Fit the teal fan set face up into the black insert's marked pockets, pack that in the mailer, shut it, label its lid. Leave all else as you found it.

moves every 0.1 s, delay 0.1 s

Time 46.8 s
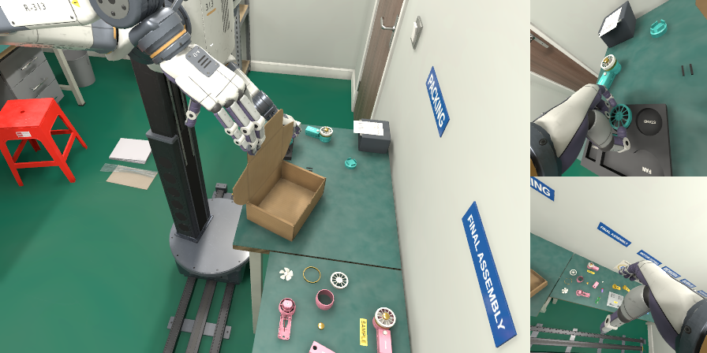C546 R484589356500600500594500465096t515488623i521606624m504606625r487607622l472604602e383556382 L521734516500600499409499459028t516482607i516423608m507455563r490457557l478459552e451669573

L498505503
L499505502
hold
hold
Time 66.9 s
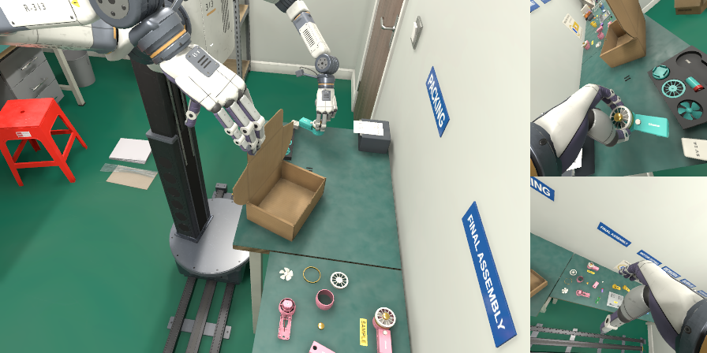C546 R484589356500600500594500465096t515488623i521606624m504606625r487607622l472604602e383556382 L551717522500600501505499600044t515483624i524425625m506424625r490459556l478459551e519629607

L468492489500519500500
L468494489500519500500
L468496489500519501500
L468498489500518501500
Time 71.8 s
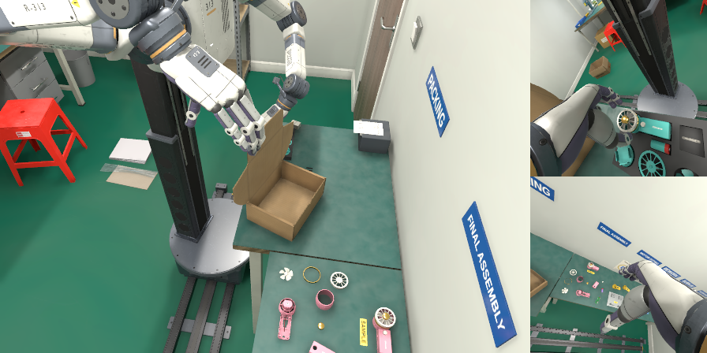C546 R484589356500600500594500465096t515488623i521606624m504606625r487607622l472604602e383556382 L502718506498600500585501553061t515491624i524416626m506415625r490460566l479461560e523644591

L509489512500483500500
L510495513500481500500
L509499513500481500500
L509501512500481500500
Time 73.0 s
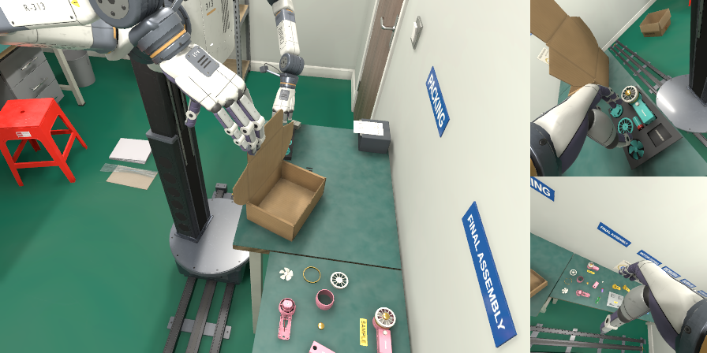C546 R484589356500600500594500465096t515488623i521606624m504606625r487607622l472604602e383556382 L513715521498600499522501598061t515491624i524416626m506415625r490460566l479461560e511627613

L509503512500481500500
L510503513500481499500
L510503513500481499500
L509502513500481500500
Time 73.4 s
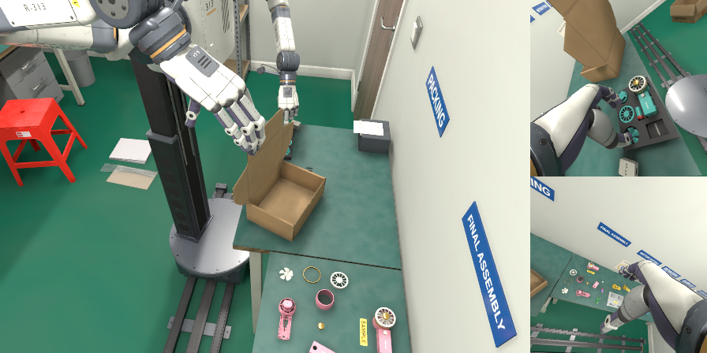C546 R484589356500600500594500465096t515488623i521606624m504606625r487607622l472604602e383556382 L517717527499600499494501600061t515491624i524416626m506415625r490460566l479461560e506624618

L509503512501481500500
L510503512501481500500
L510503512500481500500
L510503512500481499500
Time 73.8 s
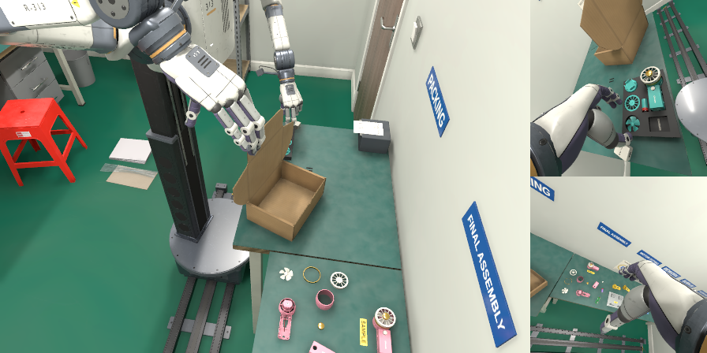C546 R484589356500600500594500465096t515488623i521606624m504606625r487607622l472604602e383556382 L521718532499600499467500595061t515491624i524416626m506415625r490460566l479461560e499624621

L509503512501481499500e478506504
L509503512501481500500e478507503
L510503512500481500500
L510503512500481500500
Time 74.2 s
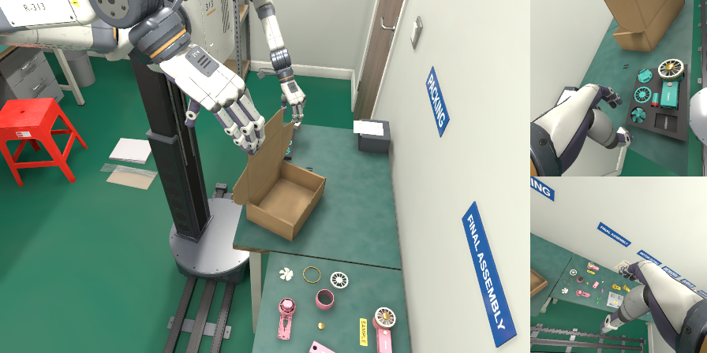C546 R484589356500600500594500465096t515488623i521606624m504606625r487607622l472604602e383556382 L525719537499600500443500582061t515491624i524416626m506415625r490460566l479461560e490626622

L510503512500481500500
L509503513501481499500
L509504513501481499500
L509507512500482500500
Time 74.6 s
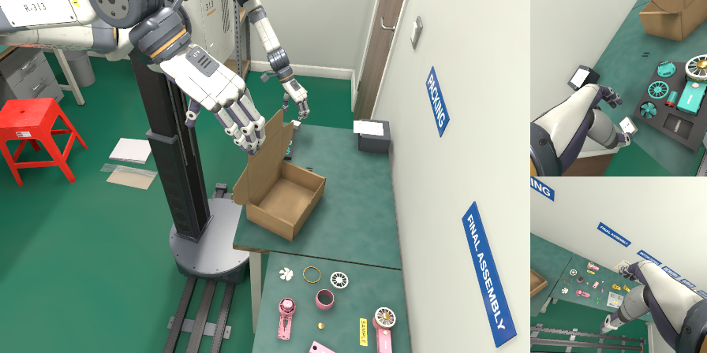C546 R484589356500600500594500465096t515488623i521606624m504606625r487607622l472604602e383556382 L529720542500600500422500563061t515491624i524416626m506415625r490460566l479461560e478630622

L508511509500485500500
L504514505
L502512502
L501507500501499500500
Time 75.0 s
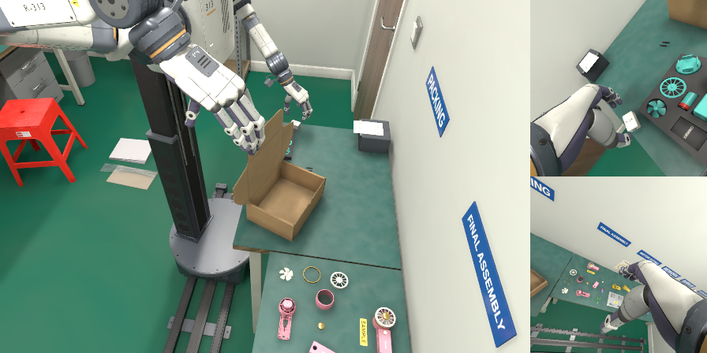C546 R484589356500600500594500465096t515488623i521606624m504606625r487607622l472604602e383556382 L532725546500600500413500549061t515491624i524416626m506415625r490460566l479461560e469637618

hold
L499500500500500500500
hold
hold
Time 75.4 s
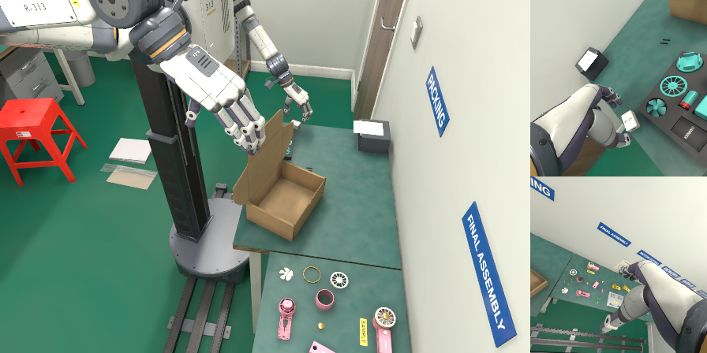C546 R484589356500600500594500465096t515488623i521606624m504606625r487607622l472604602e383556382 L532726546500600500413500548061t515491624i524416626m506415625r490460566l479461560e469638617

L500504500t500497500m500501500
L500509500t500492500i500503500m500503500r500500499l500500499
L500513499t500497500i500501500m500501500r500501500
L500515499500501499500t500493500i500504500m500504500r500500499
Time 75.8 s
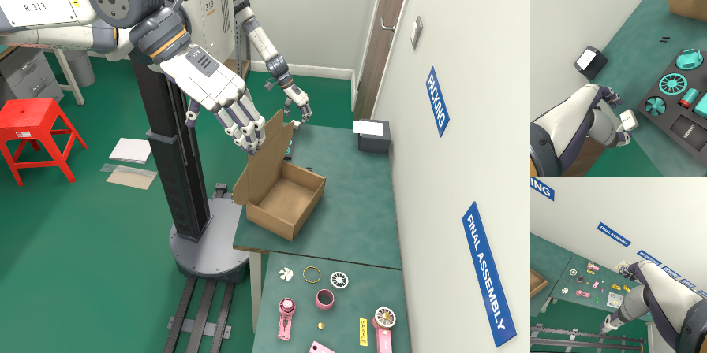C546 R484589356500600500594500465096t515488623i521606624m504606625r487607622l472604602e383556382 L532728546500600500413500548055t515487624i524417626m506417625r490460566l479461559e468639617

L500514500t500498500i500501500m500502500r500500501
L500511500t500493499i500504499m500504499r500499499l501500499
L500508500t500503500i500501500m500501500r500500501l500500501
L500506500
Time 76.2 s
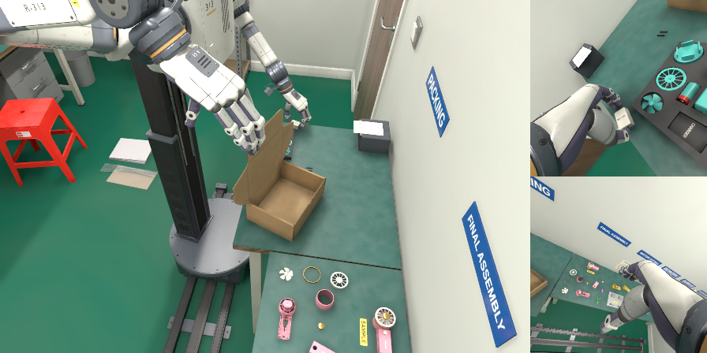C546 R484589356500600500594500465096t515488623i521606624m504606625r487607622l472604602e383556382 L532734546500600500413500549047t515482624i524420625m506420625r490460565l479461559e467643614

Ll500500501
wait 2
Lt500495500i500505500m500505500
hold
Lt500495500i500505500m501505500
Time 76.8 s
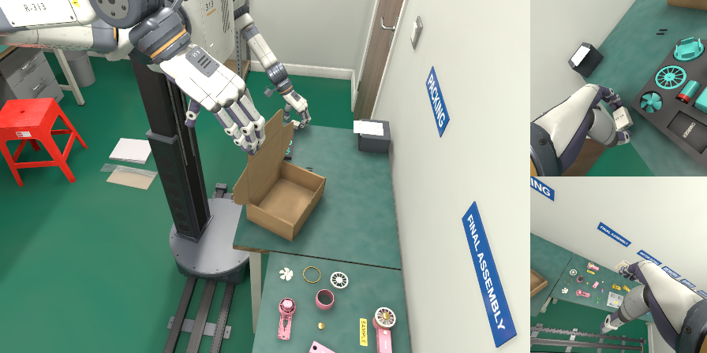C546 R484589356500600500594500465096t515488623i521606624m504606625r487607622l472604602e383556382 L532735545500600500413500549050t515486624i524421626m506421625r490460566l479461560e467643613

Lt500496500i500506500m501505500
Lt500496500i500506500m500505500
Li500506500m500505500
Lt499500500i500502500m500501500
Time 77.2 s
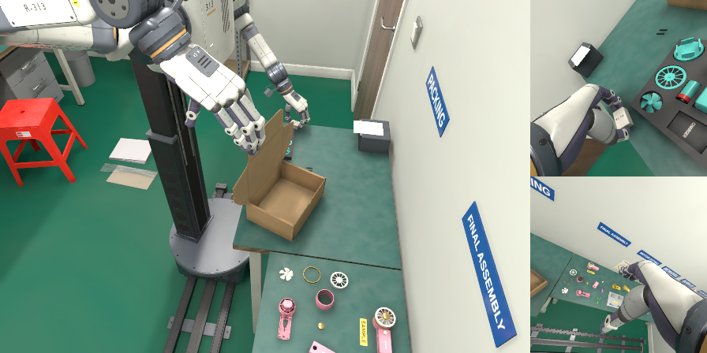C546 R484589356500600500594500465096t515488623i521606624m504606625r487607622l472604602e383556382 L532735546500600500413500549038t515481624i524428626m507427625r490460566l479461560e467643614

Lt500494499i500503499m500502499r500500499l500500499
Lt501488498i499505498m500504498r500500497l501500497
Lt501484497i499507498m500506498
Lr500500497
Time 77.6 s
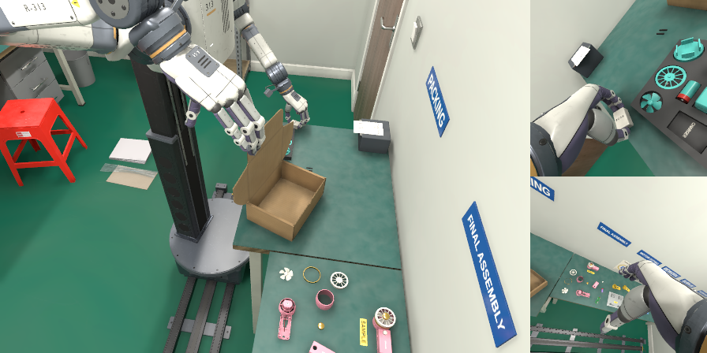C546 R484589356500600500594500465096t515488623i521606624m504606625r487607622l472604602e383556382 L532735546500600500413500549036t515480624i524429625m507429625r490460565l479461559e467643614

Li499508499m499507498r500500497l501500497
Lr500500497
Lt502486497r500500497
Lr500500497l500500498
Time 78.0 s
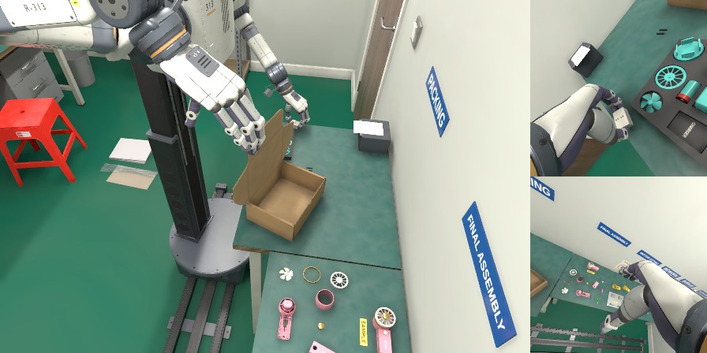C546 R484589356500600500594500465096t515488623i521606624m504606625r487607622l472604602e383556382 L532735546500600500413500549035t515479624i524429626m506429625r490460561l480461555e467643614

L500497500
L500492500
L498485499500499500500t501486497r500499498l500499498
L494478498500497500500
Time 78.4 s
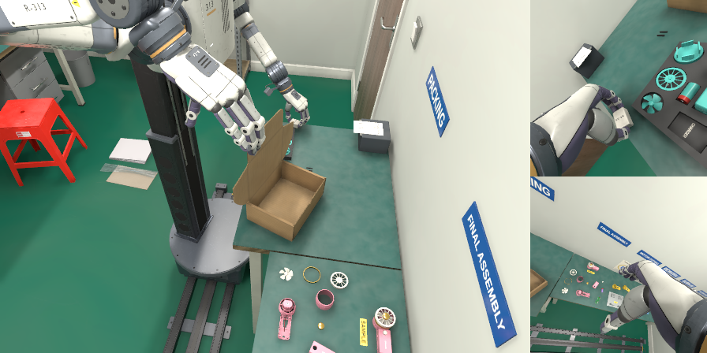C546 R484589356500600500594500465096t515488623i521606624m504606625r487607622l472604602e383556382 L532733545501600500413500549035t515479624i523429626m506429625r490460559l479461553e467643614

L484478493500493500500
L470485487500488500500r499499499l500499499e457507487
L460492482500484500500
L457495481500482500500
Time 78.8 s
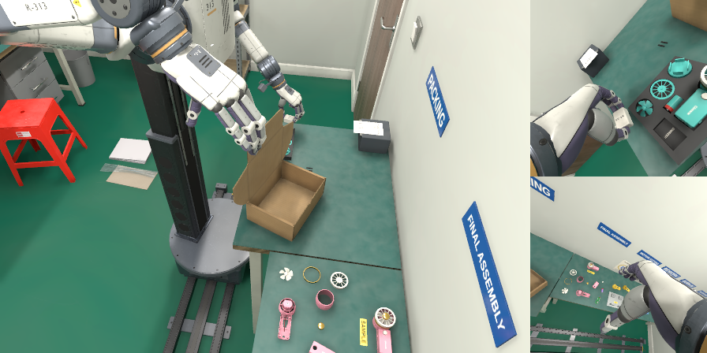C546 R485589356500600500594500465096t515488623i521606624m504606625r487607622l472604602e383556382 L523725542500600500407500538035t515479624i523429626m506429625r490459557l479459551e457642613

L461499483500483500500r500498499l500499500
L467505485500485500500
L478509490500490500500
L490511496
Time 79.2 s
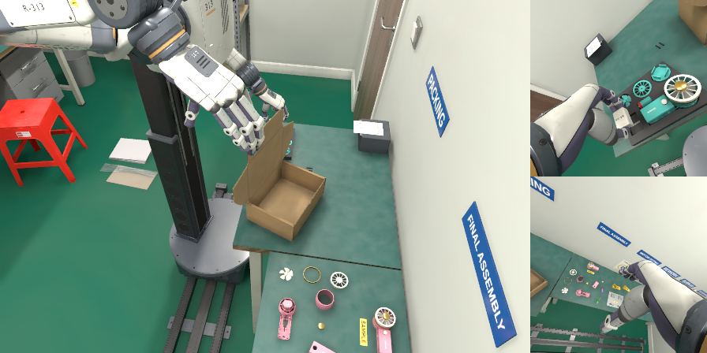C546 R484589356500600500594500465096t515488623i521606624m504606625r487607622l472604602e383556382 L507726534500600500401500515035t515479624i523429626m506429625r490457556l478458551e432646596

L498510499
hold
hold
hold
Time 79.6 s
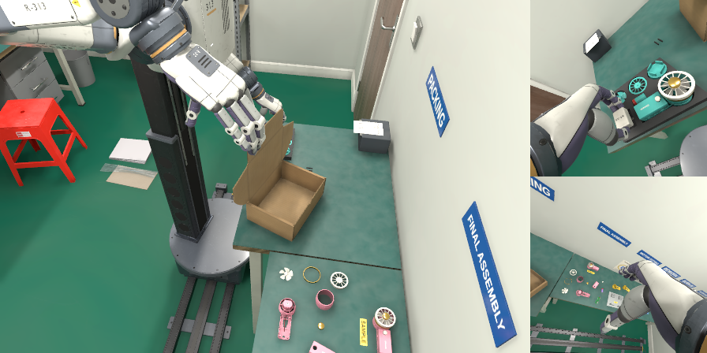C546 R484589356500600500594500465096t515488623i521606624m504606625r487607622l472604602e383556382 L506729534500600500401500513035t515479624i523429626m506429625r490457556l478458551e428647592

hold
L500501500
L500503500t500486497
L500505500499500500500
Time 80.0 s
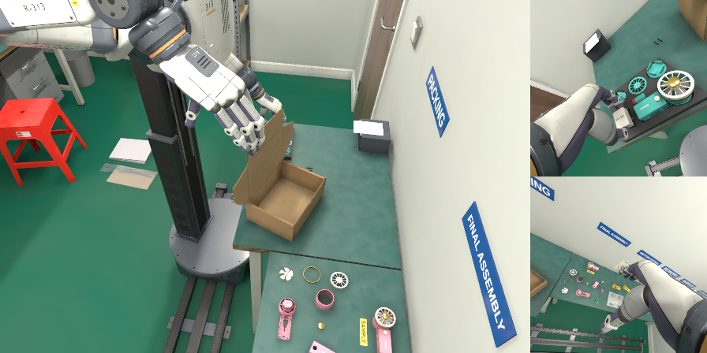C546 R484589356500600500594500465096t515488623i521606624m504606625r487607622l472604602e383556382 L506729534500600500401500514035t515479624i523429626m506429625r490457556l478458551e428647592

L500505500
L500505500
L500505499
L501505500
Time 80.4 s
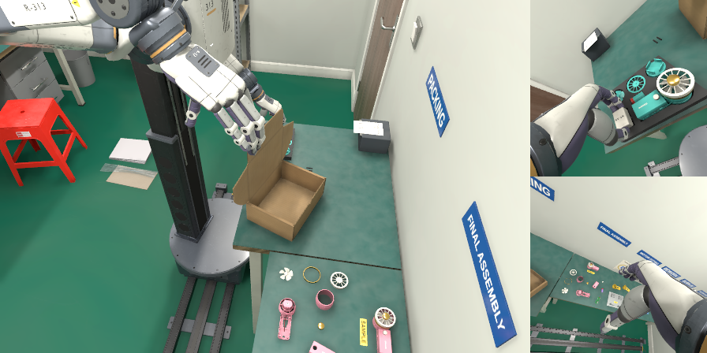C546 R484589356500600500594500465096t515488623i521606624m504606625r487607622l472604602e383556382 L506731534500600499401500514035t515479624i523429626m506429625r490457556l478458551e428648591

L501503500
hold
hold
Lt501489498i500506499m500505499
Lt500496500i500502500m500502500
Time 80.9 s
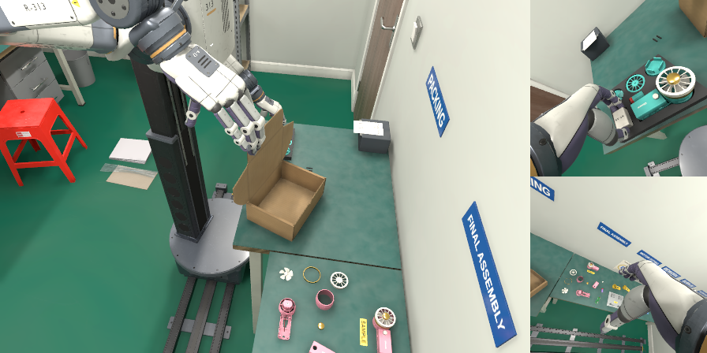C546 R484589356500600500594500465096t515488623i521606624m504606625r487607622l472604602e383556382 L506732534500600499401501514035t515479624i523429626m506429625r490457556l478458551e428649591

Lt500501500i500499500m500499500
Lt500503500i500497500m500497500
Lt500505500i500495500m500495500
Li500492500m500495500r500500503l501502502
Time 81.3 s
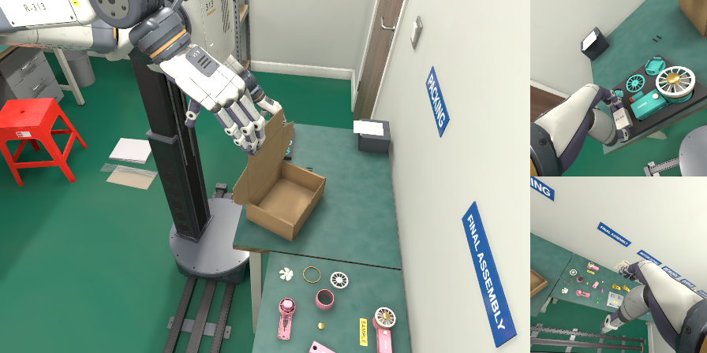C546 R484589356500600500594500465096t515488623i521606624m504606625r487607622l472604602e383556382 L506732534500600499401501514040t514482624i524427626m506427625r490457556l478458551e428648591

Lt501502500i500493499r500501504l500501503
Li500497500r500502507l501502506
Li500501500
Lr500500503l500500502
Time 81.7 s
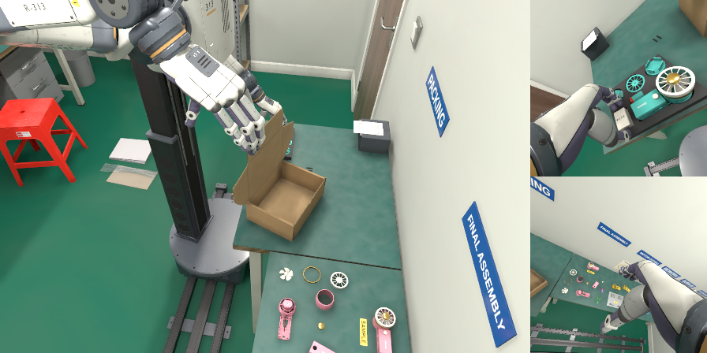C546 R484589356500600500594500465096t515488623i521606624m504606625r487607622l472604602e383556382 L506732534500600499401501514048t515485624i524420625m506423625r490459562l479460556e428648591

Lr500500502l500500502
Lr500500502
hold
R501501501t500505501i500495501m500494500r500494500l500496502 Ll500500501
R505508507500497500500t500512501i500488501m500488500r500488500l500491505 L500494500r500501501l500500501e502498505
R510517514501494500500i500486501m500488500r500488500l500492504 L500486500e504495509
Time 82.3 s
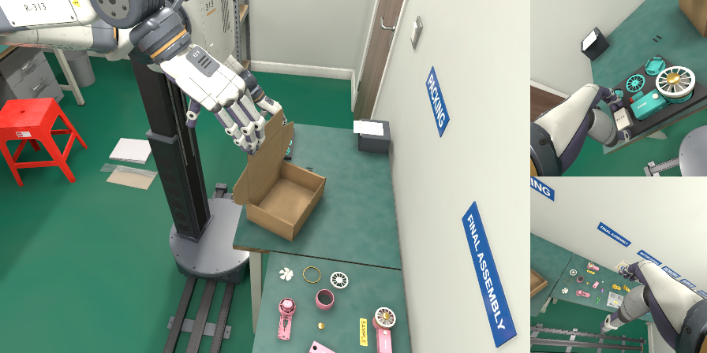C546 R485589356500600500594500465096t515491624i521602625m504603625r488603622l472602604e383556382 L506732534500600499401501513047t515485624i524422626m506423625r490459565l478461559e428648591

R516528522501490501500t500513500i500488500m500488500r500488500l501494503 L501478498500505503500e513493519
R520536528501487501500t500512500i500489500m500488500r500488500l501492503 L502474495501510505500e525494527
R523541532502485501500t500513500i500489500m500488500r500488500l501492502 L503477493501514507500e536496531
R524540533502485501500t500513500i500489500m500488500r500488500l500490502 L503483493501516508500e543497530
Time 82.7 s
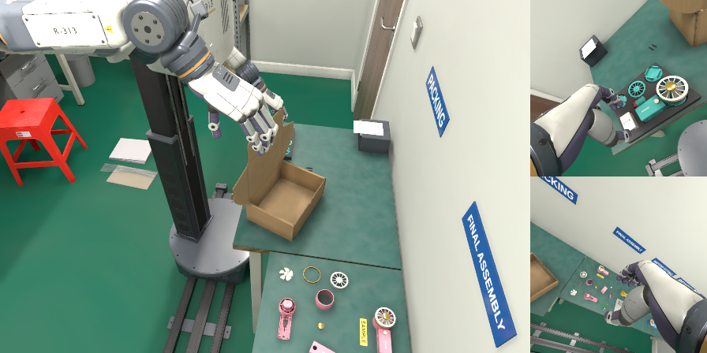C546 R491601366499600501598501480064t515507624i521586626m504587625r488587622l473592608e386559378 L507723533496600500403496522048t515485624i524422626m506423625r490460566l478461559e433646598

R524540532502485501500t500511500i500488500m500488500r500488500l500487500 L502487493501517508500
R524540532501486501500t500510500i500493500m500489500r500489500l500488500 L502488493501518508500
R523540532501486500500t500503500i500494500m500495500r500495500l500490500 L502489492501517508500
R523540533502485500500t500502500i500497500m500496500r500497500 L503489492501517508500
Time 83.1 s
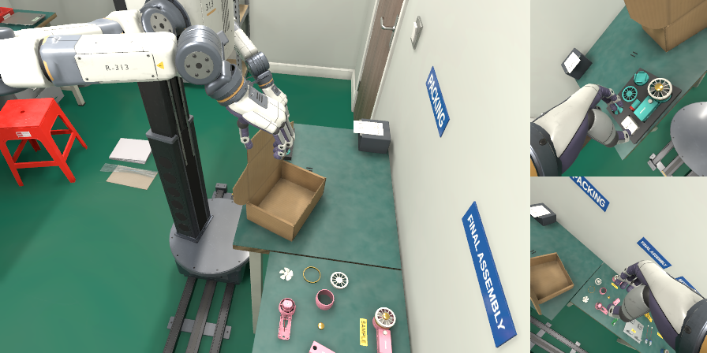C546 R501618380496600503600504502038t515520624i521573626m504573625r488573622l473576609e395568369 L507717530485599504412485546048t515485624i524422626m506423625r490460566l478461559e451645609

R523540532502486501500t500499500i500499500m500499500 L503489492501517508500
R523541531502486501500t500506499i500496499m500497499e541587481 L502489492502517508500
R523540531501486501500t500503500i500499500m500499500 L502489492502517508500
R524539532501485501500t500507499i500495499m500498499 L502489492502517508500
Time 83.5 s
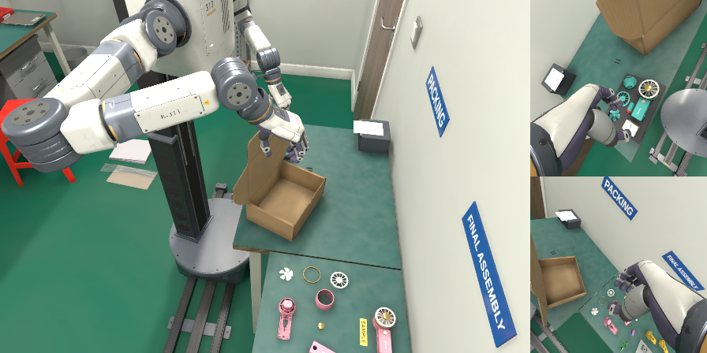C546 R510636394494600505597504523032t515523624i521570625m504570625r488571622l473573609e411595359 L508712527476596511429474565048t515485624i524422626m506423625r490460566l478461559e470644613

R523539534501485501500t500499500i500501500m500501500 L502489493503517508500
R523539534501485501500 L502489493504517507500
R523539533501486501500 L502489492504517507500
R523541533501486501500 L501489491504517506500
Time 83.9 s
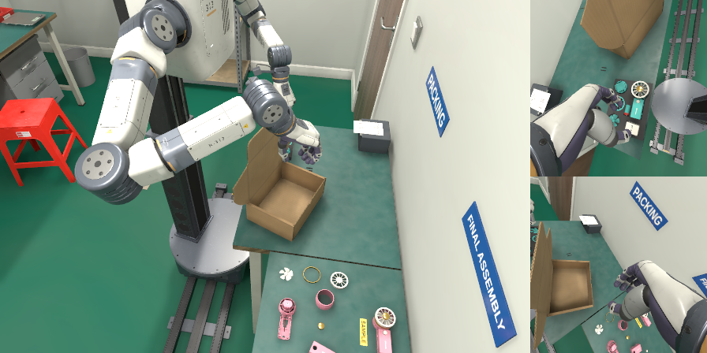C546 R520652408491600505590506543031t515524624i521570625m504570625r488571622l473573609e428621361 L508708524470593523450464579048t515485624i524422626m506423625r490460566l478461559e484646611

R523540532501486501500 L501488491505517506500
R522540532501485501500 L501489491505517506500
R522540533500485501500 L501489491506517506500
R523539532500486501500 L501490491506516505500
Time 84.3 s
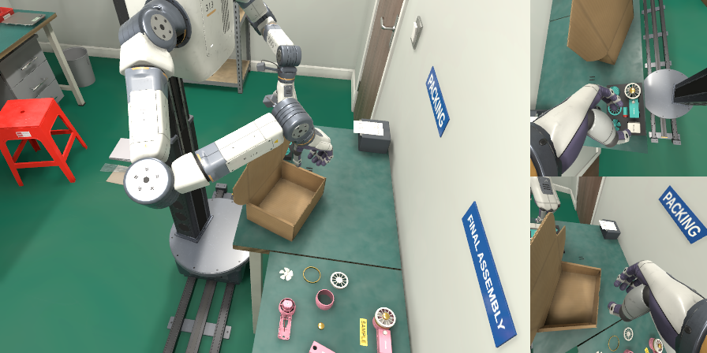C546 R529669422488599504578507562032t515523624i521570625m504570625r488571622l473573609e443636369 L509703521470588537474455586048t515485624i524422626m506423625r490460566l478461559e495650604

R523540533501486502500 L501489491506516504500
R523539532501486502500 L501490491507517504500
R523539533501486501500 L500490491507517504500
R522538531500486501500 L500489491507517504500e524503473
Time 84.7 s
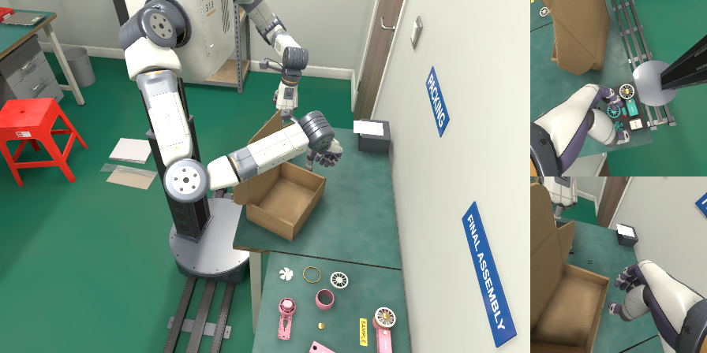C546 R539686436485599502564509577032t515523624i521570625m504570625r488571622l473573609e458646379 L509698518476582552499446584048t515485624i524422626m506423625r490460566l478461559e504656593

R518532526500488500500 L500489492507517503500e529497474
R513522519500492500500 L500489492507517503500e531495475
R506512510 L499490492508516503500e530494474
L499490492507516504500e528493473
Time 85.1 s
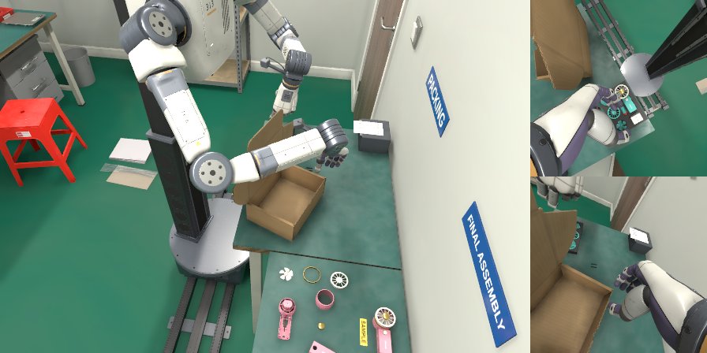C546 R545698446483599499551509585032t515523624i521570625m504570625r488571622l473573609e469650390 L510693515486575565521438576048t515485624i524422626m506423625r490460566l478461559e516656583

L500492493506513503500e522493478
L500494495504510502500e515495484
L500496498502505501500e508497491
R500500500500499500500
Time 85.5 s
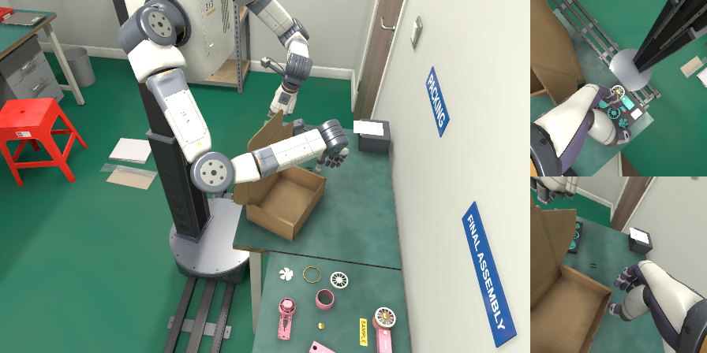C546 R545698446484599499551509585032t515523624i521570625m504570625r488571622l473573609e469650391 L510690513496569572536434565048t515485624i524422626m506422625r490460566l478461559e525653573

hold
hold
R499506505 L500501502e502497503
R498513510 L500503505e504493506
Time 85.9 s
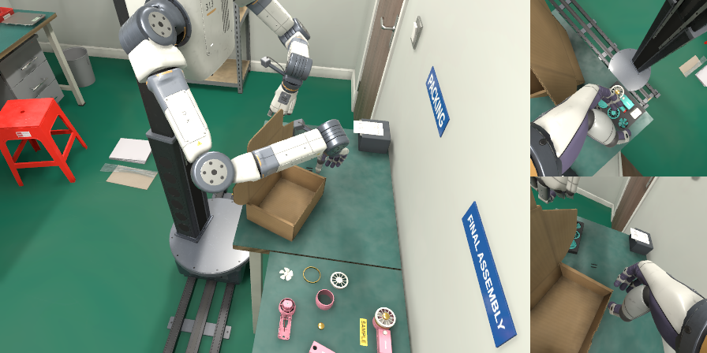C546 R545698446484599499550509586032t515523624i521570625m504570625r488571622l473573609e469650391 L510690513496569572537434565048t515485624i524422626m506422625r490460566l478461559e526653573

R496521516 L501504508e505491510
R496525519 L502504511e504490512
R496527518 L502504512e504490513
R497526514 L502504512e503490513
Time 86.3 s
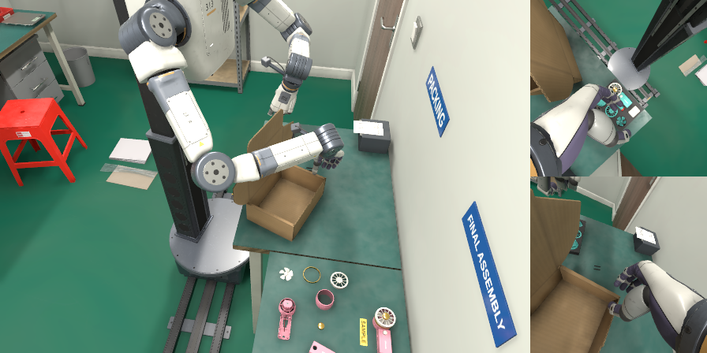C546 R544707453483599499550509586032t515523624i521570625m504570625r488571622l473573609e469653395 L511691517496569572536434565048t515485624i524422626m506422625r490460566l478461559e528649577

R498526508 L502505511e503490512
R499524503 L502505511e502490512
R499521500 L502505511e500492512
R499518500 L502505511
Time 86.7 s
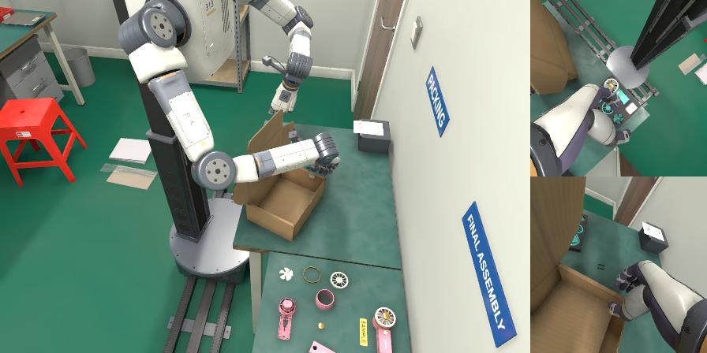C546 R543718455483599499551509586032t515523624i521570625m504570625r488571622l473573609e468657399 L511693521496569572537434565048t515485624i524422626m506422625r490460566l478461559e529645582

R500513500 L502504510
R500509500 L501503507
L501501503
R500502500 L500500501
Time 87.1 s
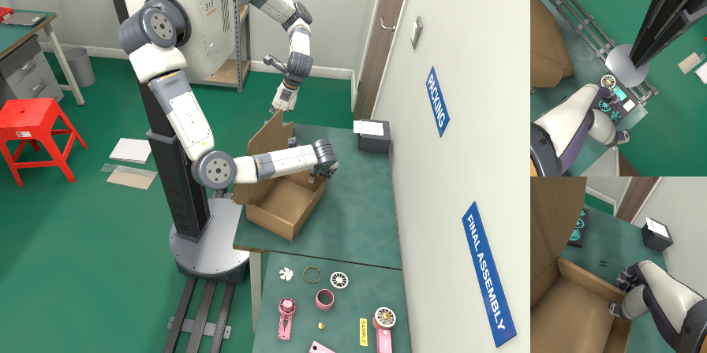C546 R543723455483599499550509586032t515523624i521570625m504570625r488571622l473573609e468658401 L512695525496569572536434565048t515485624i524422626m506422625r490460566l478461559e528643586

hold
R500500500
Rt500504500i500496500m500496500r500495500l500496500
hold
Ri500496500m500496500r500495500l500495500
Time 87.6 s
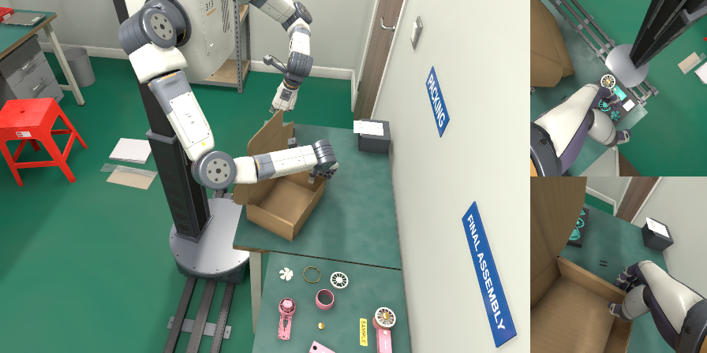C546 R543723455484599499550509586031t515524624i521569625m504570625r488570622l473572609e468658401 L512695525496569572536434565048t515485624i524422626m506423625r490460566l478461559e528643586

Rt500503500i500496500m500496500r500495500l500495500
Ri500496500m500496500r500495500l500495500
Rt500503500i500496500m500496500r500495500l500494500
Rt500503500i500496500m500496500r500494500l500494500
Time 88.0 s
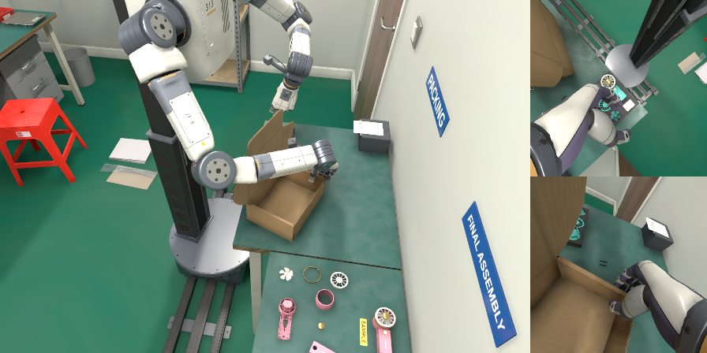C546 R543723455484599499550509586021t515528624i521564625m504564625r488563622l472566610e468658401 L512695525496569572536434565048t515485624i524422626m506422625r490460566l478461559e528643586

Rt500503500i500496500m500496500r500495500l500494500
Rt500503500i500496500m500496500r500494500l500494500
Rt500504500i500496500m500496500r500500499l500494500
Ri500496500m500496500l500495500
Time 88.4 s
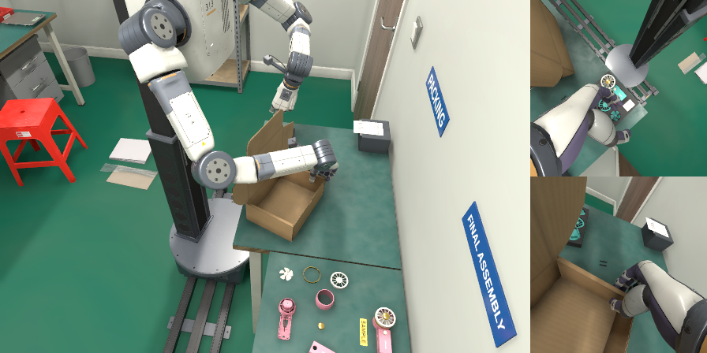C546 R543723455484599499550509586013t515531624i521559625m504559625r487557622l472558610e468658401 L512695525496569572536434565048t515485624i524422626m506423625r490460566l478461559e528643586

Rt500504500i500495500m500496500
Rt500502500i500498500m500498500
Rt501509497i500496498m500499499
Rt502518493i499492496m500497498r500499500
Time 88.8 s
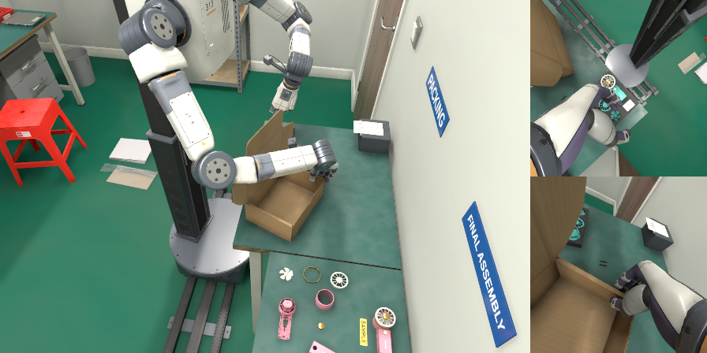C546 R543723455484599499550509586008t515533625i521556626m504556625r487559621l472553610e468658401 L512695525496569572536434565048t515485624i524422626m506422625r490460566l478461559e528643586

Rt503525490i499488495m500495497r500498499
Rt502523491i499488495m500494497
Ri499487495m501493497l501498499
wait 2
R502500497500504500500m500493497
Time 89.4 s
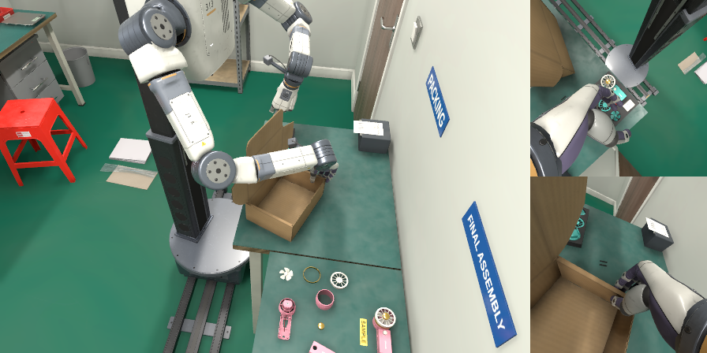C546 R543723455484599499550509586005t515536624i520556625m504556625r487557620l472553609e468658401 L512695525496569572536434565048t515485624i524422626m506423625r490460566l478461559e528643586

R505500494500507500500
R507500491500511500500
R509500488500515500500
R509500486500517500500
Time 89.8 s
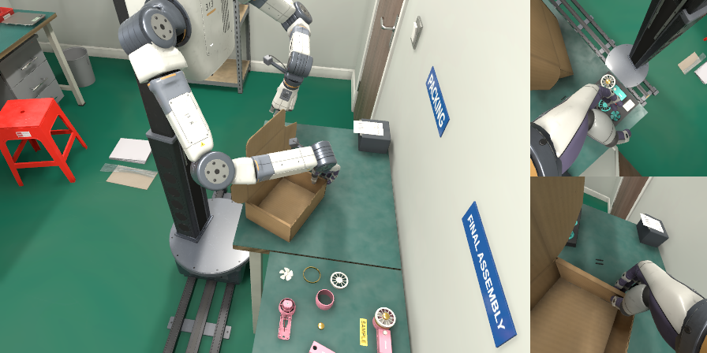C546 R545723453483599501558509581005t515536624i520555625m504556625r487557620l472553609e467659401 L512695525496569572536434565048t515485624i524422626m506423625r490460566l478461559e528643586

R509500486500516500500
R508500486500516499500
R507500486500516500500
R505500486500516500500
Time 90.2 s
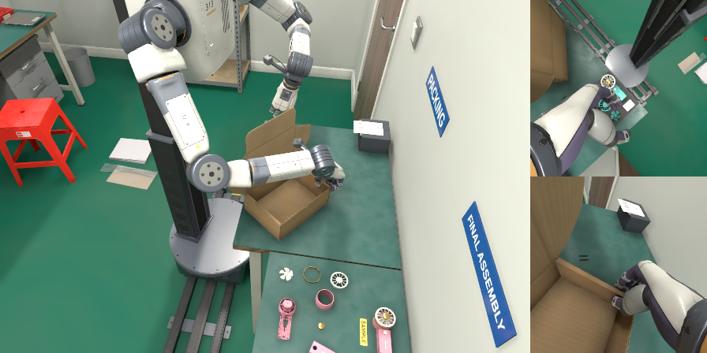C546 R549723448484599505575508565005t515536624i520555625m504556625r487557620l471553609e464659400 L512695525496569572536434565048t515485624i524422626m506423625r490460566l478461559e528643586

R505500485499517500500
R504500485499516500500
R504500485500516500500
R503500485500516500500
